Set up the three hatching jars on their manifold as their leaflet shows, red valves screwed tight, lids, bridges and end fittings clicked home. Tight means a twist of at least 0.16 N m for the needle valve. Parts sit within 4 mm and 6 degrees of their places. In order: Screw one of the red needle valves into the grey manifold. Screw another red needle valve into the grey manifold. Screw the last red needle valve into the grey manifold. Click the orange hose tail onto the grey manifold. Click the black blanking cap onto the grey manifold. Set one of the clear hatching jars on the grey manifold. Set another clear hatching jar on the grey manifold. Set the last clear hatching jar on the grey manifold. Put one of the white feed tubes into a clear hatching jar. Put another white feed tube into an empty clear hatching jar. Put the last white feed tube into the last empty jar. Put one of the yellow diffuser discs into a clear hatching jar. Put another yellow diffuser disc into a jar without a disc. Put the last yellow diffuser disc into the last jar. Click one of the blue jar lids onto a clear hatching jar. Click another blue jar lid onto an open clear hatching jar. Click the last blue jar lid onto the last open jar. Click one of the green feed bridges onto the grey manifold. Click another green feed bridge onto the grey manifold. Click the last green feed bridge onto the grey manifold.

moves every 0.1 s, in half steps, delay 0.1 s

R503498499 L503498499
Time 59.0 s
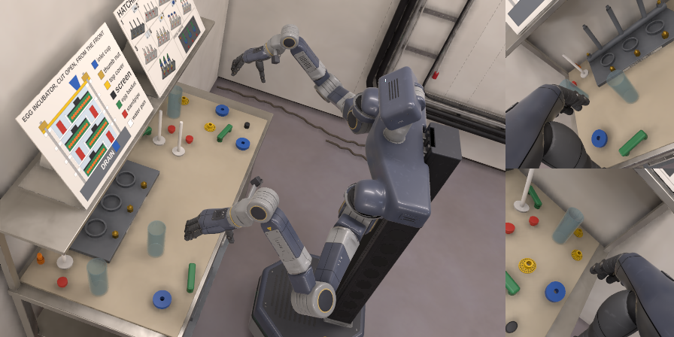C548 R551817642500600500402500519096t515488623i521606624m504606625r487607622l472604602e632819644 L523805451500600500598500481096t515512623i521394624m504394625r487393622l472396602e594805408

Lm500502500
Li498500500m500519499r500511501l500502501
L502500501i496500500m500544485r500542494l502524507
R502500501 Li495500500m501555462r502564467l506554496
Lm502541456r503551448l507561468
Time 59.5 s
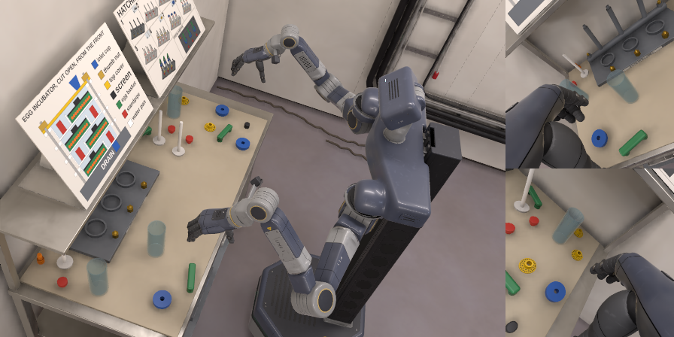C548 R551816642500600500402500519096t515488623i521606624m504606625r487607622l472604602e632819644 L523805451500600500598500481086t515512623i518395624m504427618r487422620l473410608e594805408

Li498500500m502518469l504538454
Lm501504487r501504479l502511463
Lm501501493l500500483
Lr500500495l501500494
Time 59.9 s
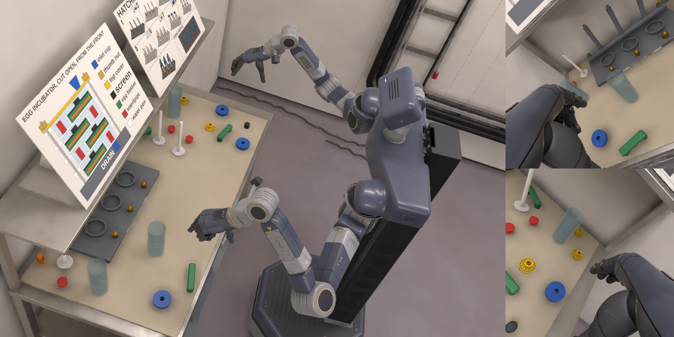C548 R551817642500600500402500519096t515488623i521606624m504606625r487607622l472604602e632819644 L523805451500600500598500481072t515512623i516395624m506456579r490461571l479461563e594805408

Rm500498500 Ll500500498
Ri498500500m500481499r500489501l500498501 Lm500500499r500500498
Ri496500500m500456485r500458494l502476507 Lr500499499
Ri495500500m502445462r502437467l506446496
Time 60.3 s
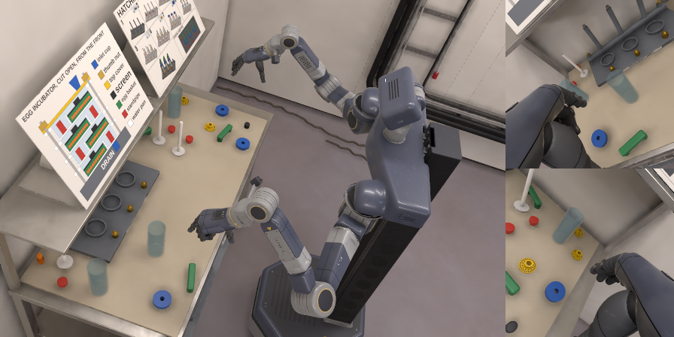C548 R551817642500600500402500519096t515488623i520606624m504594625r487600622l472602603e632819644 L523805451500600500598500481072t515512623i515394624m507456575r490461567l479461560e594805408

Rm502458456r503449447l507439468
Ri498500500m502482469r502476456l505461455
Rr501496479l501489465
Rm500499494l500501483
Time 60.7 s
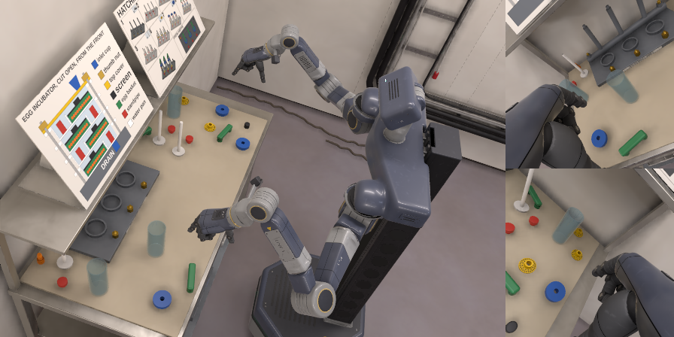C548 R551817642500600500402500519071t515488623i516604624m506544580r490540572l479538570e632819644 L523805451500600500598500481072t515512623i515394624m507456575r490460566l479461560e594805408

Rm500500495r500500498
Rr500501496l501500497 B501503500
B504510498
Rr500500498 B509520496
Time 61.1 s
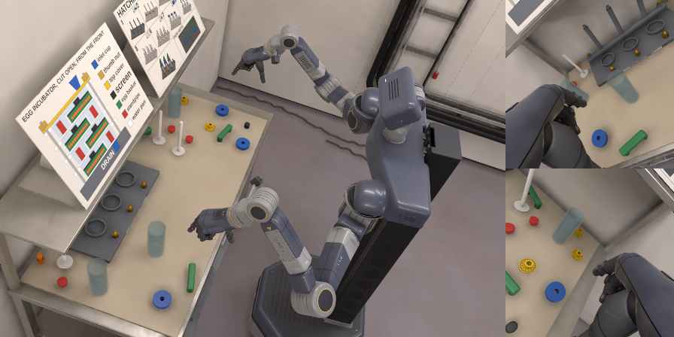C548 R551817642500600500402500519072t515488623i516605624m506544574r490540568l479539560e632819643 L523804450500600500598500481072t515512623i515394624m507456575r490460566l479461560e594805408

Rr500500499 B513530495
B517538494
B520546492
B523552491
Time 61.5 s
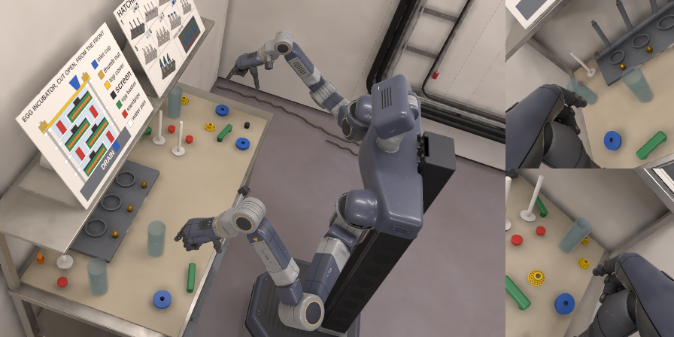C548 R544817631500600500402500521072t515488623i516605624m506544574r490540566l479539560e626819633 L513805440500600500598500480072t515512623i515394624m507456575r490460566l479461560e585805398

B524557490
B526559489
B527561489
B527561489
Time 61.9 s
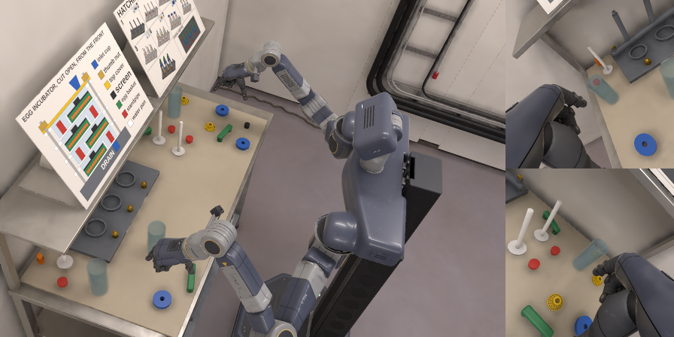C548 R532817612500600500403500524072t515488623i516605624m506544574r490540566l479539560e614819612 L495805422500600500597500477072t515512623i515394624m507456575r490460566l479461560e566805379

B525559490
B524555490
B522550491
B519543492
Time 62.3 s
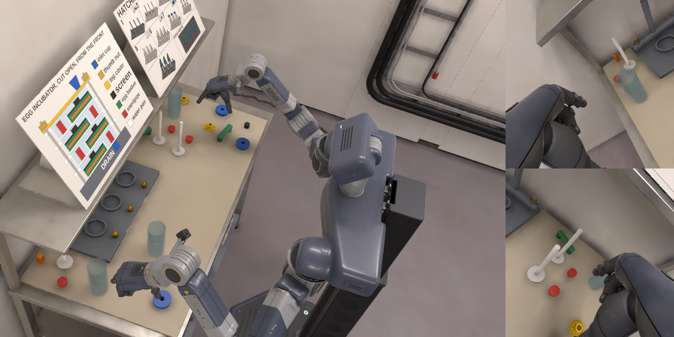C548 R519816593500600500404500527072t515488623i516605624m506544574r490540566l479539560e601819591 L476805404500600500596500474072t515512623i515394624m507456575r490460566l479461560e546805359

B515535494
B511527496
B507517497
B503507498
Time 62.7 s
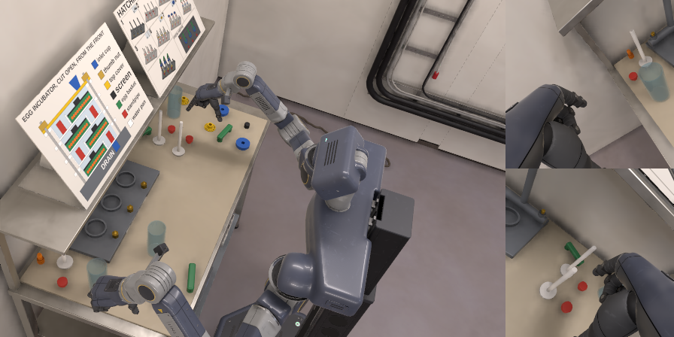C548 R511817582501600500404501528072t515488623i516605624m506544574r490540566l479539560e593819578 L465805394500600500596500472072t515512623i515394624m507456575r490460566l479461560e533805347

hold
hold
hold
hold
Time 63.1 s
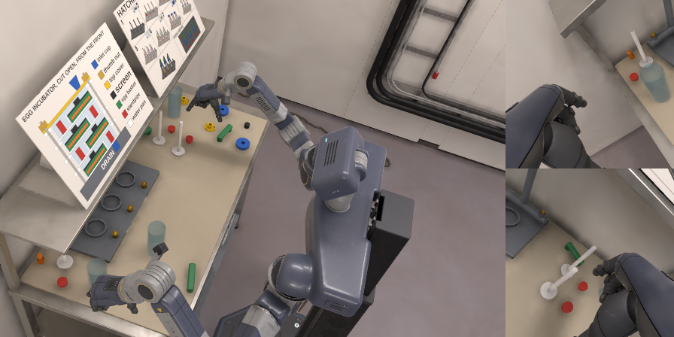C548 R512817583500600500404500529072t515488623i516605624m506544574r490540566l479539560e592819576 L465804395500600500596500472072t515512623i515394624m507456575r490460566l479461560e531805346

hold
hold
hold
hold
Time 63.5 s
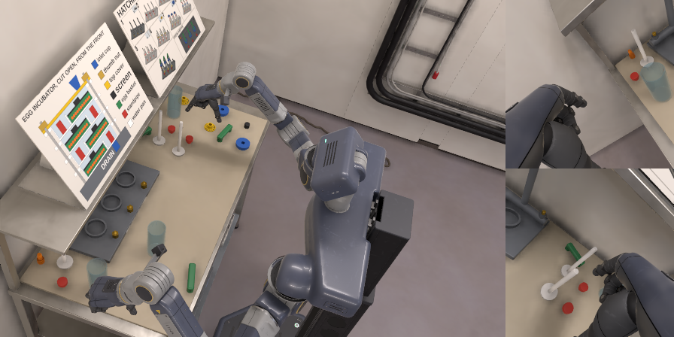C548 R511817582500600500404500528072t515488623i516605624m506544574r490540566l479539560e592819576 L465805394500600500596500472072t515512623i515394624m507456575r490460566l479461560e531805346

R497520508500502500500t500507502i500493502
R490542516499506502500t500512501i500489501
R485564524501508503500t500511501i500488501
R483582530501510503500t500511500i500488500
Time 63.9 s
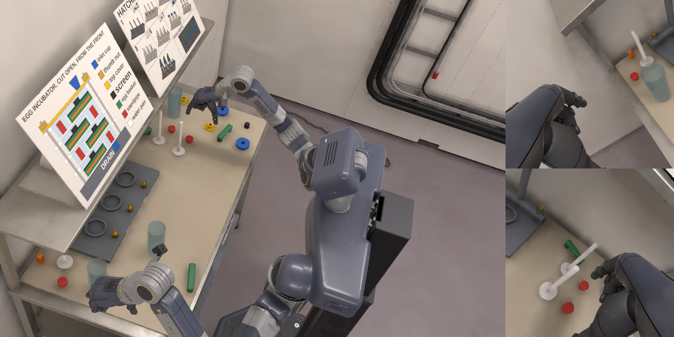C548 R509823585500600500405500531058t515497625i516596626m506544574r490540566l479539560e593821575 L465805395500600500596500472072t515512623i515394624m507456575r490460566l479461560e531805346

R482592534501512503500t500510500i500488500
R481596536501512503500t500512500i500488500e511544476
R481590536503512503500t500511500i500489500e510536478
R482580532503512503500t500510500i500495500
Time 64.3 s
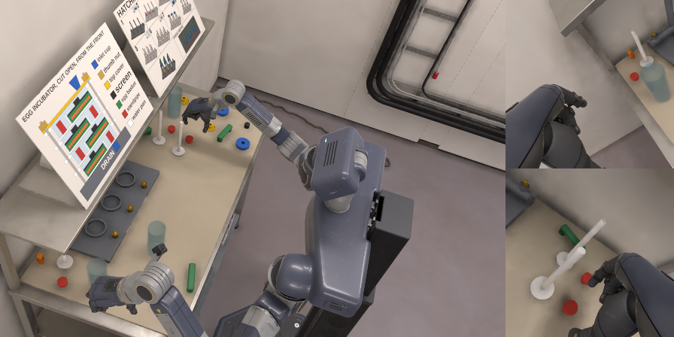C548 R505843592499600500408499539038t515509625i516581625m506544574r490540566l479539560e595832570 L465805395500600500596500472072t515512623i515394624m507456575r490460566l479461560e531805346

R488560523501508503500t500503500i500496500
R493542514501506503500t500502500
R497520508t500501500i500496500
Rt501514497i501484497m500500498r500500498l500500498
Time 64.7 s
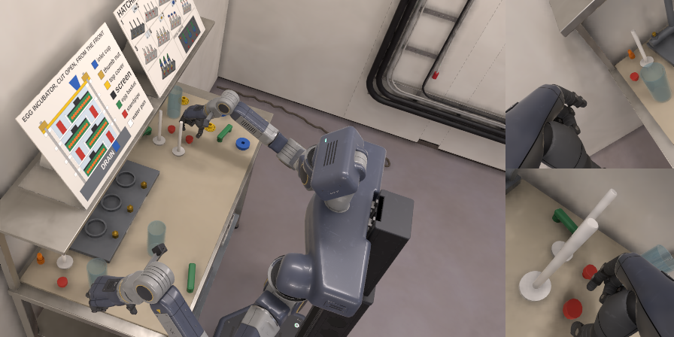C548 R502855597497600501410497544029t515515625i516576625m506544574r490540566l479539560e595837566 L465805395500600500596500472072t515512623i515394624m507456575r490460566l479461560e531805346

Rt500504499i500496499m501500500r500500499l500500499
Rt499499500i499505500m500500501r500500501
Rt499494501m500500501r500500501l500500501
hold
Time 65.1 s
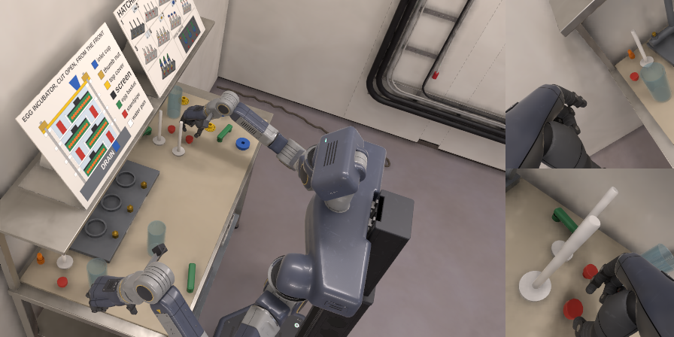C548 R502855597497600502410496544023t515520624i515573625m506544574r490540566l479539559e595838566 L465805395500600500596500472072t515512623i515394624m507456575r490460566l479461560e531805346

hold
R503496499t500499500
hold
hold
hold
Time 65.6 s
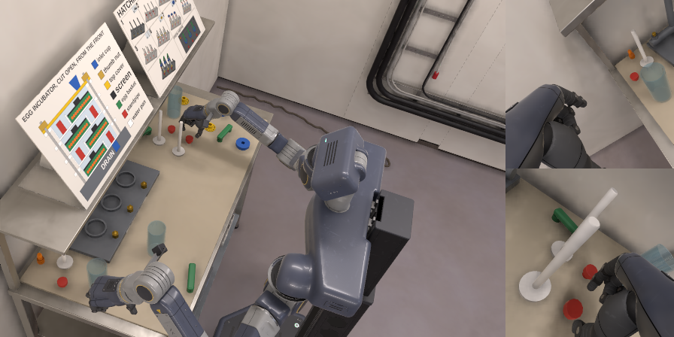C548 R502855597497600502410496544027t515517624i515577625m506544574r490540566l479539560e595837566 L465805395500600500596500472072t515512623i515394624m507456575r490460566l479461560e531805346

R502520501t500505500i500496500
R502538501
R501542498i500496500
R501534498t500504500i500496500
